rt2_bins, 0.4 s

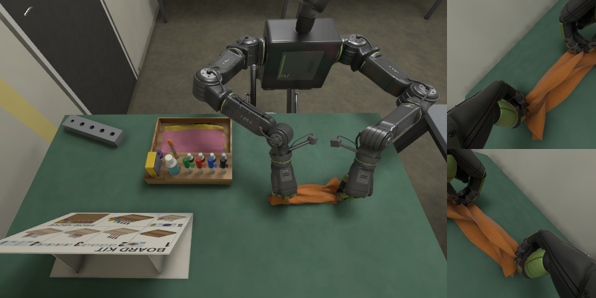R 606 -109 29, 0 0 -100, 98 21 0, 0, tips 19 41 122, 24 55 124, 6 43 124, -11 43 56, -22 42 51. L 608 90 22, -4 -1 -100, -98 20 4, 0, tips 19 -41 123, 25 -54 125, 5 -43 124, -10 -43 56, -22 -42 51. Base. Camera 872 -295 760, -51 -2 -86, -1 100 -2

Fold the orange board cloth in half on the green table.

0 127 128 132 128 129 128 255 128 128 128 128 128 128 128 128 128 128 128 128 128 128 128 127 128 132 128 128 128 255 128 128 128 128 128 128 128 128 128 128 128 128 128 128 128 128 128 128
